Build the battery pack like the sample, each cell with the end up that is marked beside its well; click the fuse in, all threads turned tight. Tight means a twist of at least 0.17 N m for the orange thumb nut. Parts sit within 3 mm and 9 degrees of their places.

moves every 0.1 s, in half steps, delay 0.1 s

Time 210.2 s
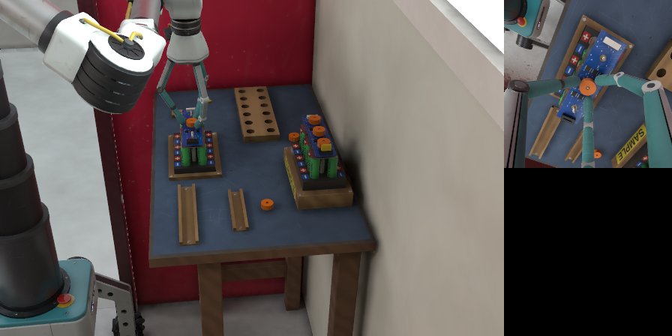C533 R464678570500600500600500506029t500480699i518509699m481511700e444608481

R498496501i502502501
R498484501t500498501
R501468502
R530462512500488500500
R566468522500474500500
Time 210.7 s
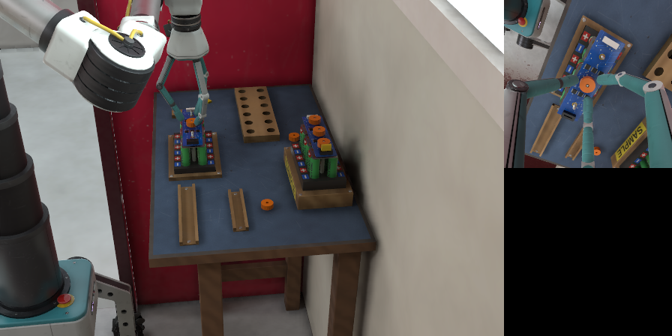C533 R465674570500600500600500508032t500478700i519511700m481511700e445606481

R603480535500462500500
R617492541500454500500e540462559
R623498542501452498500e538462566
R626500541501452498500e534464572
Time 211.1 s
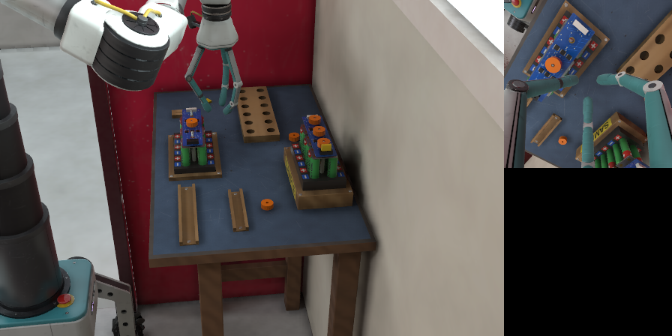C533 R484673576499600500595501532032t500478700i519511700m481511700e452600491

R626500539501452498500e532466579
R626500539501450498500i500501500
R624510540501450496500
R620522539501452496500
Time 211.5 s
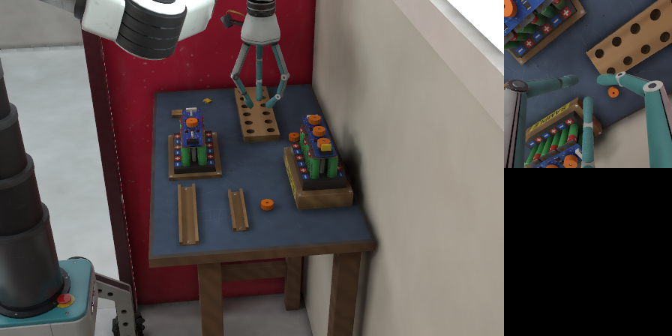C533 R506673583499600500581501558032t500478700i519511700m481511700e457594506

R597556533499462496500
R569586521499474498500
R534594512499486498500
R513578504
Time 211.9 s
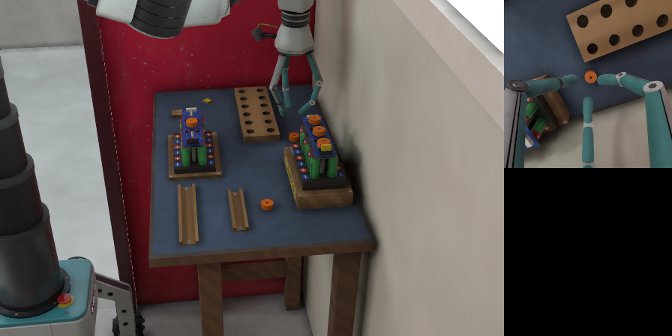C533 R520686587499600500569501572032t500478700i519512700m481511700e456596524

R502546501
R498522499
hold
hold
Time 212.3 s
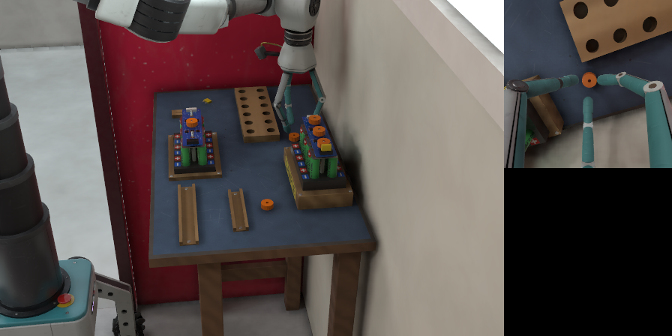C533 R521692587500600500569500573032t500478700i519511700m481511700e455599526

hold
R495504503500498500500t500501500i500499500m501500500
R495508505
R495512505
R497514503
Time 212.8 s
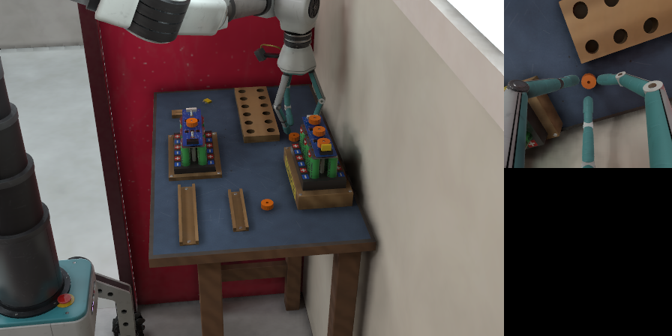C533 R521693588500600500568500573031t500479700i519511700m481511700e455600527

R498524501
R497530503
R495524503501498498500
hold
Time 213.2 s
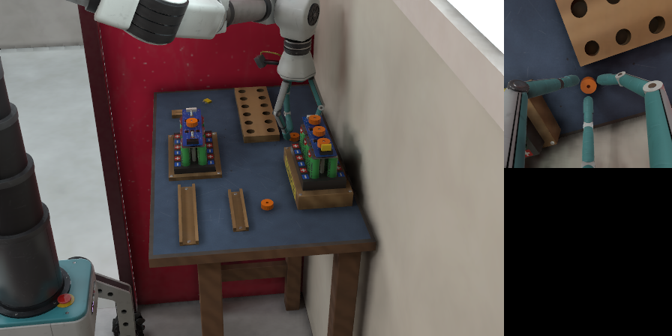C533 R521698588500600500568500573031t500479700i519511700m481511700e453601529

hold
R498498499
hold
hold
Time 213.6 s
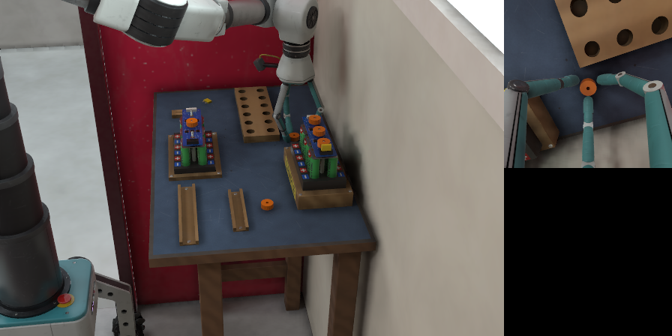C533 R521698588500600500567500574031t500479700i519511700m481511700e453602529

Rt500505500i495497500m504497500
hold
Rt500506500i495497500m504497500
Rt500506500i495497500m505497500
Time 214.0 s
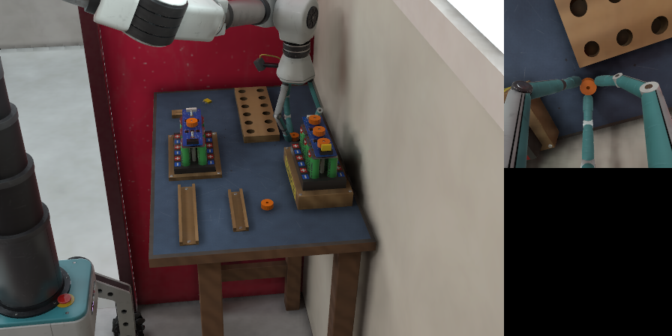C533 R521698588500600500567500574022t500483700i515508700m485509700e453602529

Rt500503498i495498498m504497498
Rt500506497i490494496m510494496
Rt500508497i488493495m511493495
Rm511495496
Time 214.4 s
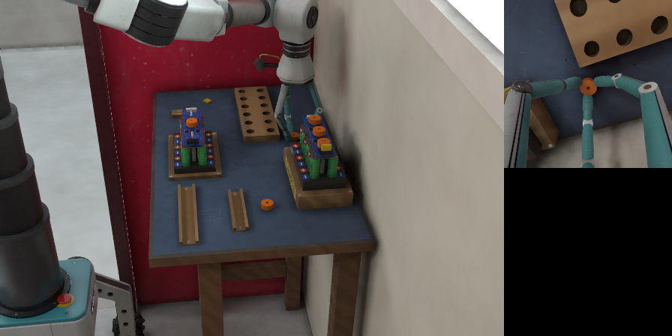C533 R521698588500600500567500574019t500484699i514508700m486508699e453602529

hold
hold
R494482500500496500500e506488493
R488468499500486500500e511482476
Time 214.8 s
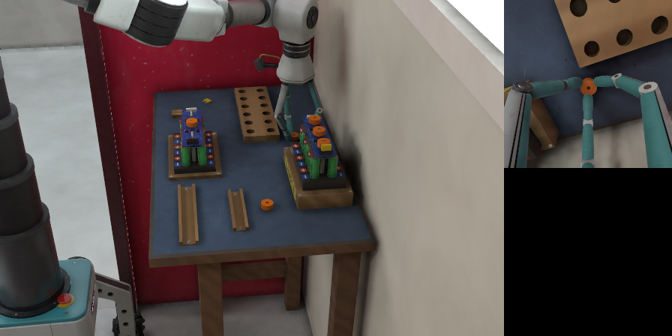C533 R521698588500600500567500574019t500485699i514508700m486508699e454602528

R474458497500458500500e514480456
R454458495500428500500e514486442
R439464496500404500500e512484435
R433466494500394500500
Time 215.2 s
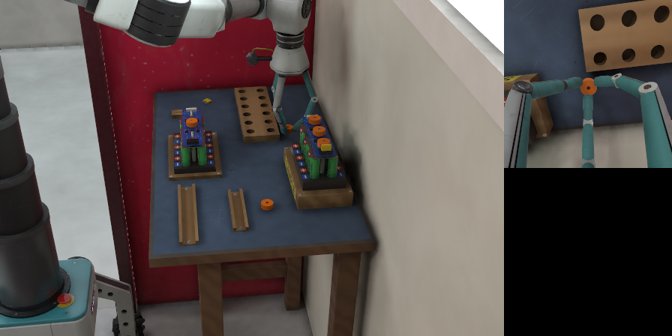C533 R515691587501600500537500593019t500485699i514508700m486508699e456598518

R433468494499390502500
R431470493499390502500
R431472493499388502500
R433470494500388500500e506474456
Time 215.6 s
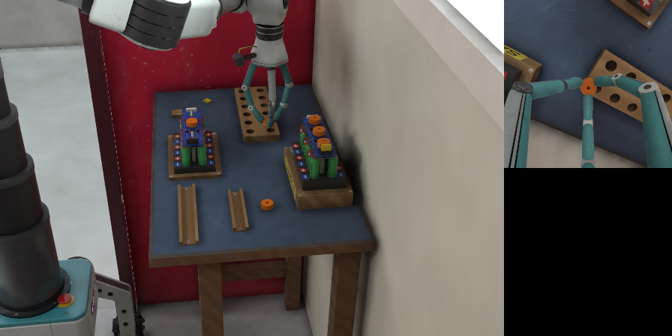C533 R503687586500600500472500596019t500485699i514508700m486508699e457595508

R433470494500388500500e507470460
R433470496500390500500e506468462
R431472493499390502500
R433470494499390502500
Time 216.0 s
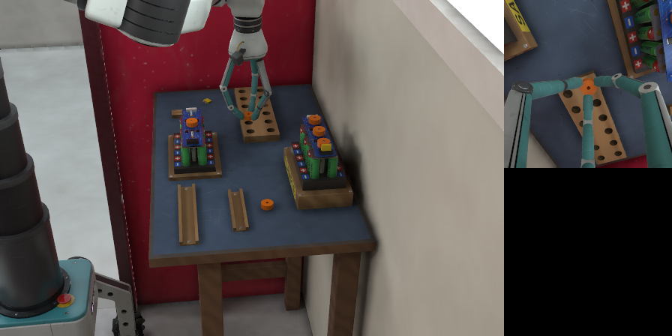C533 R492682585500600501419500558019t500485699i514508700m486508699e458590501

R433472494500388500500
R433470496500388500500
R431472495500388500500
R433470496500388500500e505464481
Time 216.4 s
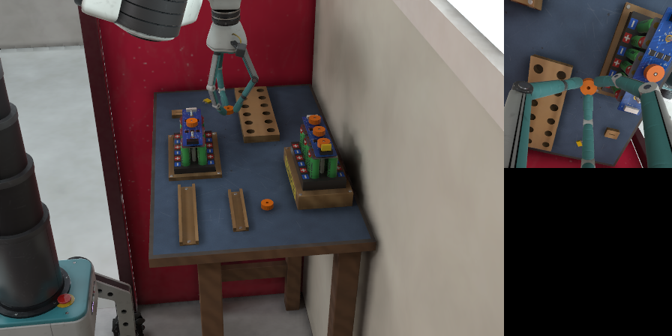C533 R481677584500600501400500495019t500485699i514508700m486508699e458586496

R433472494500388500500
R433470494500390500500
R433474494498392501500
R438478493499398502500
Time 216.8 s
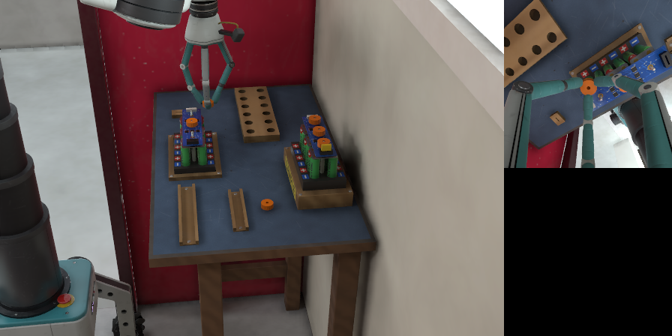C533 R470672583500600501424501435019t500485699i514508700m486508699e459580493

R452496495499422502500
R469508498500448500500
R483512502500474500500
Rt500507498m511496497
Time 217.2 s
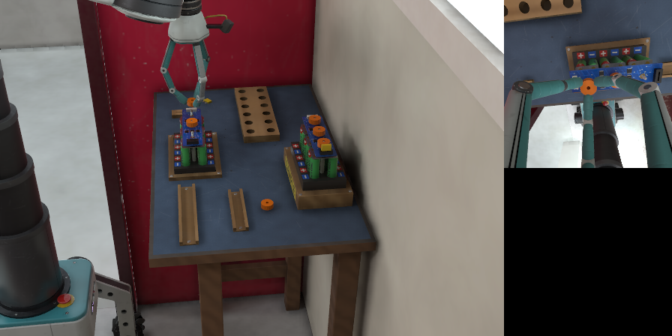C533 R463673582500600500453500412019t500485699i514508700m486508699e459579493

hold
hold
hold
R498502501
R498508501
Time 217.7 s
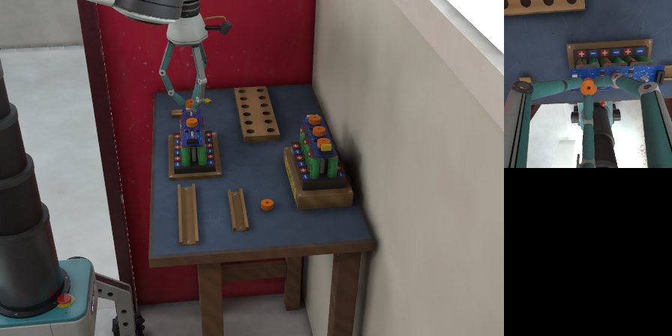C533 R463673582499600500454500411019t500485699i514508700m486509699e459579493

R498516501
R498518501
R498518501
R498514501
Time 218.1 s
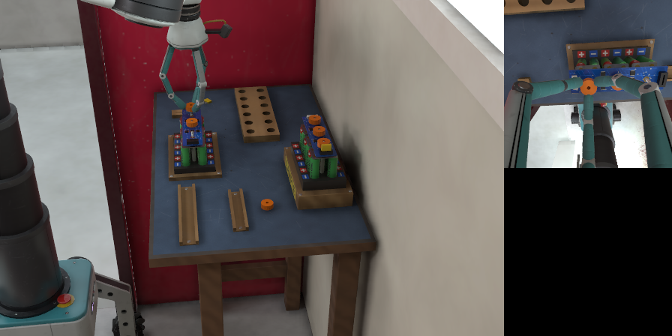C533 R463676582499600500454500411019t500485699i514508700m486509699e459581493

R498510501
hold
hold
hold
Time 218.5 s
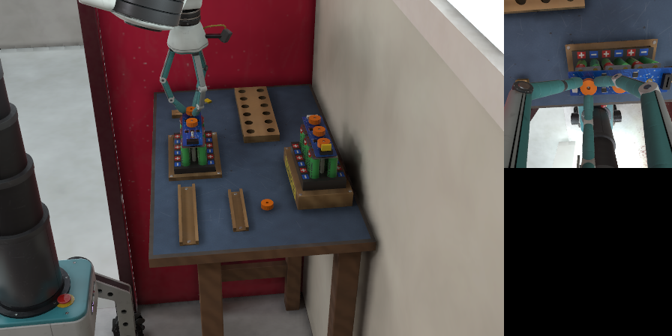C533 R463678582499600500454500411019t500485699i514508700m486509699e459582493

R498500501500546500500t500510497i484491493m514493494
R498500501500592500500t500511497i483491493m515492494
R498500501498624499500i482491493e492526492
R498500501498634499500i482492493
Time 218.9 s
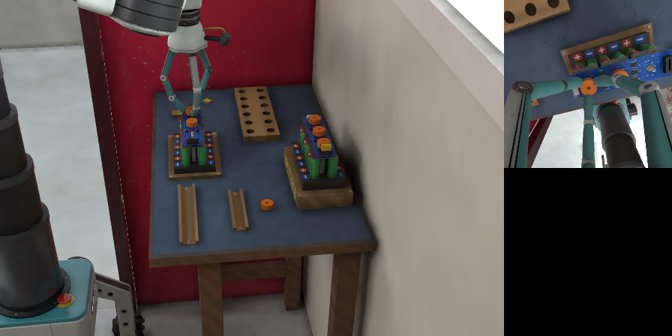C533 R463678582500600500422500437019t500485699i514507699m487508699e458585493

R498498501498638499500
R498498501500638500500
R498498501500638500500
R498500501500638500500
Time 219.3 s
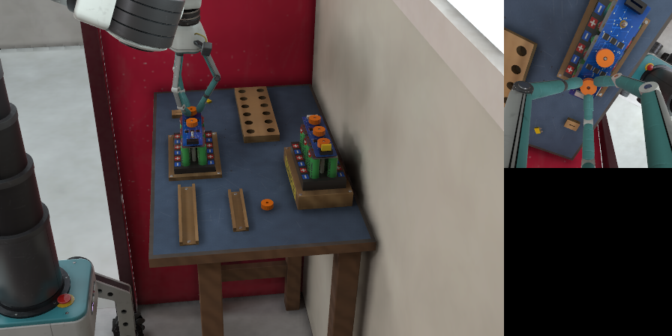C533 R463678582500600500401500514019t500485699i514507699m487508699e456591492

R498500501500638500500
R498498501500638500500e485534494
R497498503499638502500
R497498503499638502500
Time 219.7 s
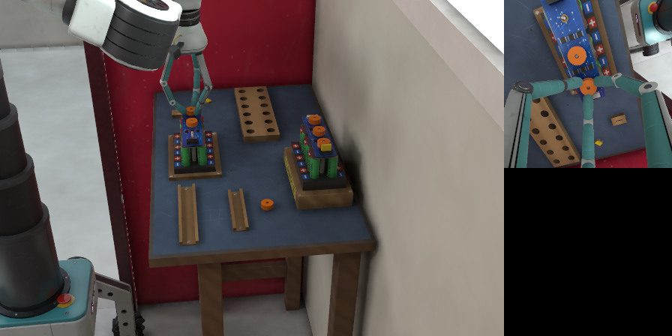C533 R463678582500600500443500582019t500485699i514507699m487508699e453597491

R497498503500638500500
R497498503500638500500
R497498503498638499500
R497498503500638500500e481540503
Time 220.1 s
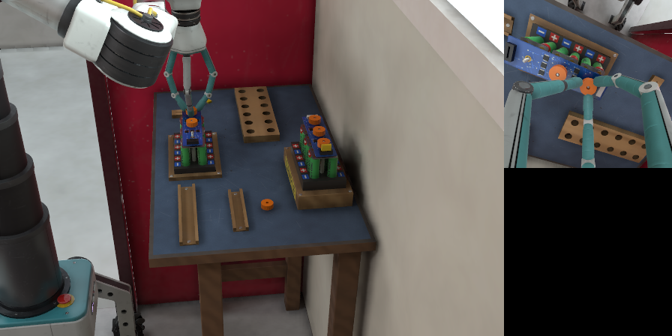C533 R463678581500600500521500598019t500485699i514507699m487508699e450605491

R497498503500638500500
R499498504500638500500
R499498504500640500500
R499498504500640500500
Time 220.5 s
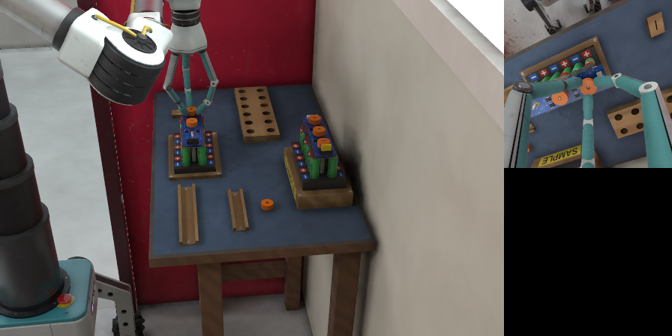C533 R463678581500600500586500551019t500484699i514507699m486508699e446612492

R499498504500638500500e471546509
R499498504500638500500e481528507
R499498504498638499500e488516505
R499498504498638499500e498500499
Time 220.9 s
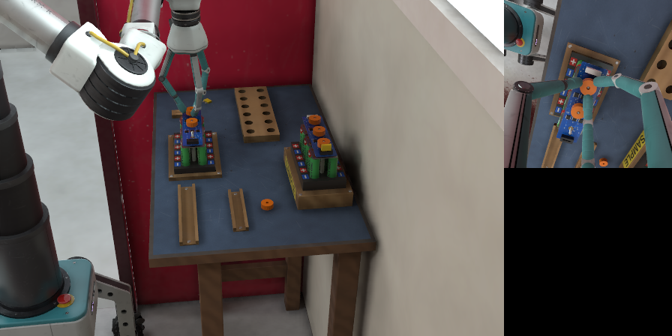C533 R463678582499600500596501471019t500485699i514507699m486508699e442618494

R499498504500638500500e494508500
R499498502500630500500
R499498502500594500500
hold
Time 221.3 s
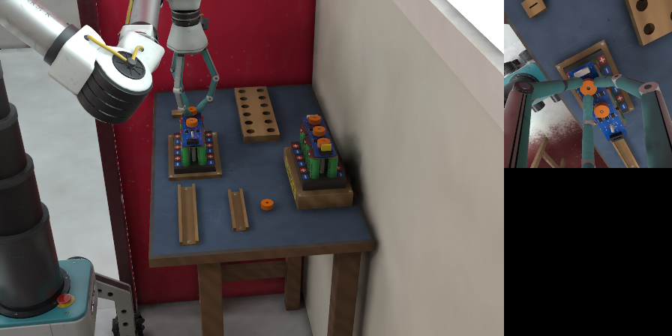C533 R463678582499600500551501414019t500485699i514508699m486508699e440621495

hold
hold
hold
R499494502500492500500t500508497i487494495m511494496
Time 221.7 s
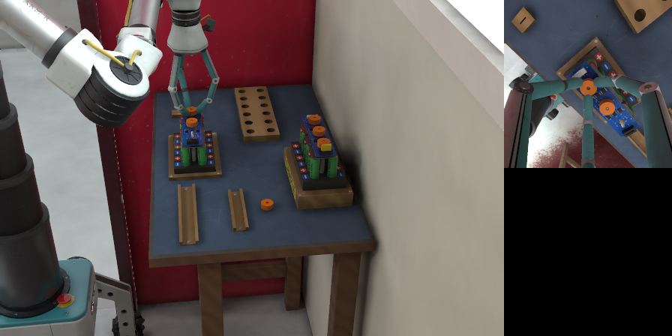C533 R463678582499600500544501410019t500485699i514508699m486508699e439622495

R499492502500476500500t500503499i496498499m504498499
R499492502501436498500t500499500i501500500m500501500
R499492502501396498500t500499500i501500500m500501500e530456483
R498494499501368498500t500498500i502500500m500501500e534444480
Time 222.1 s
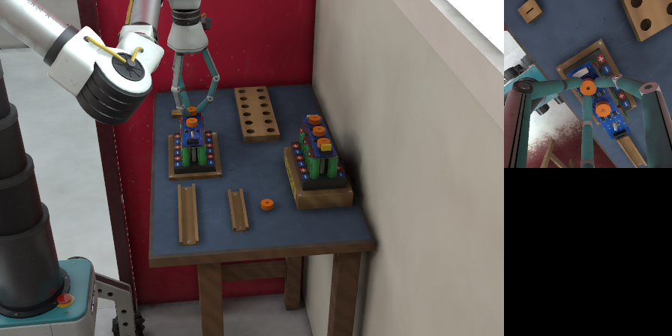C533 R463677582500600500570500429023t500483699i515509699m484509700e442619494

R498498499500356500500t500498500i502501500m499501500
R498500499500354500500t500496500i503502500m497502500
R498500501500352500500
R498498501500352500500i502501500e528448489
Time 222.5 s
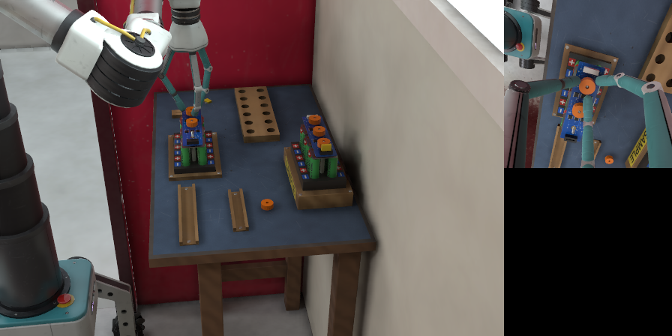C533 R463677582500600500600500507029t500479699i518510699m481511700e447610492

R498498501500352500500t500499500
R498498501500352500500
R498498501500352500500
R498498501500352500500
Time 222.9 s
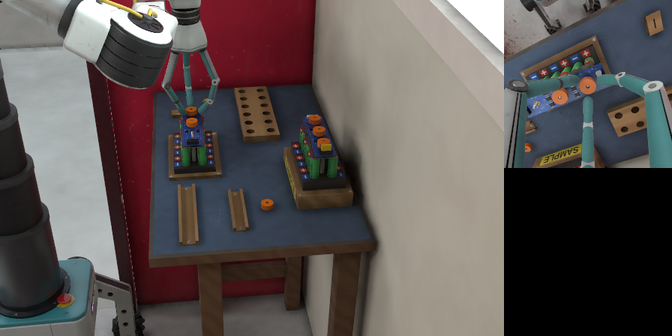C533 R463677582500600500558500581031t500478700i519511699m481511700e451601491

R498498501500352500500e519452497
R498498501500352500500
R498496501500352500500
R498498501500352500500
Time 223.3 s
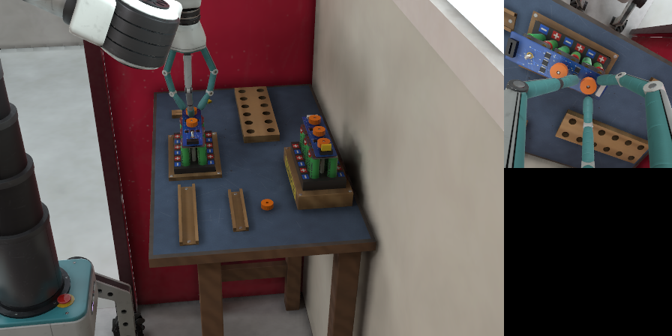C533 R463677582500600500474500597031t500478700i519511700m481511700e455594491

R498498501500352500500
R498498501500352500500e513458504
R498498501500352500500
R498498501500352500500
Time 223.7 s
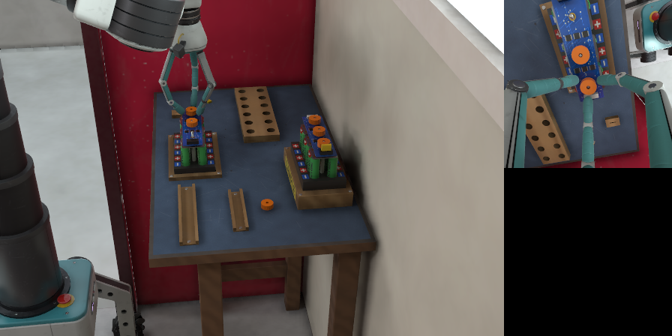C533 R463677582500600500409500542031t500478700i519511700m481511700e457587492

R498498501500352500500
R498498501500352500500e511458505
R498496501500352500500
R498498501500352500500
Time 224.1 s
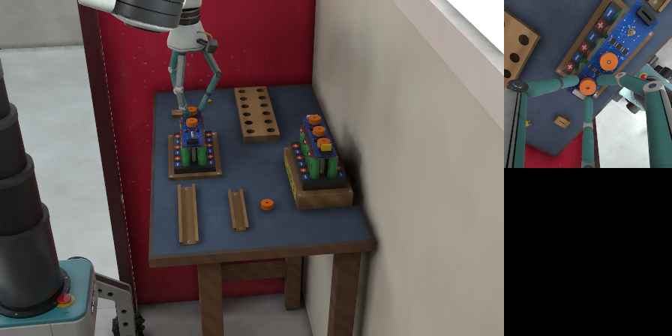C533 R463677582500600500410500456031t500478700i519511699m481511700e459580494

R498498501500352500500
R498498501502352501500
R499498502502360501500
R498498501500400500500
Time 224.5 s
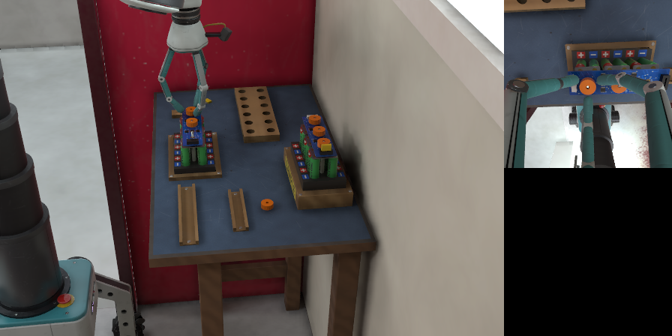C533 R463677582500600500476500403031t500478700i519511700m481511700e460575495

hold
R498498501500482500500
hold
hold
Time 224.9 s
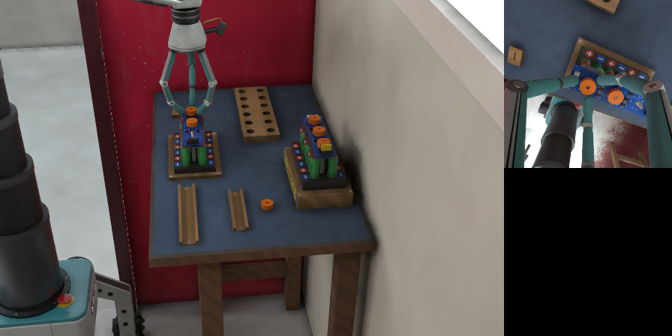C533 R463677582500600500499500400031t500478700i519511700m481511700e461573496

hold
R498500501500514500500t500505500i496497500m505497500
R498502501500528500500
R498502501500538500500t500505500i496497500m505497500e499506498
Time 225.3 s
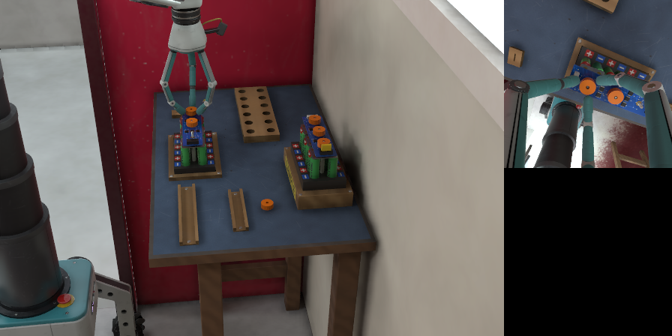C533 R463677582499600500492500400023t500482700i516509700m484509700e460574495

R498502501500546500500t500505500i496498500m505497500
R498500501498570499500t500504499i495498499m505497498
R498500501498600499500t500508497i490495496m510492495
R499500502498622499500t500512495i484492493m515489493
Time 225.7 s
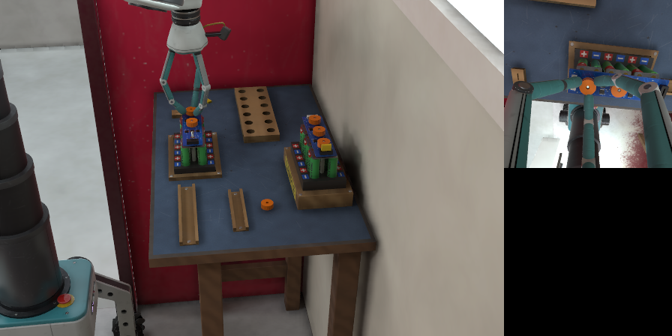C533 R463678582499600500455500411020t500484700i514508700m487509699e460576495

R499498502500630500500
R499498502501634498500t500508497i490495496m509492496
R499498502500634500500t500507498e491530489
R499498502498634499500i491494497
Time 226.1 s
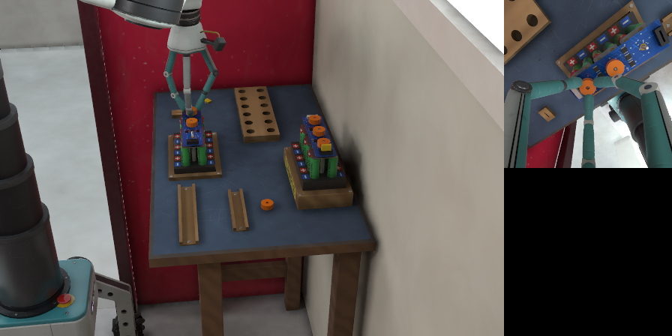C533 R463678582500600500405500469019t500484699i513508699m487509699e458582493

R499498502498634499500
R498498501498634499500
R499498502500634500500
R499498502500632500500t500508498i489494496m510490496
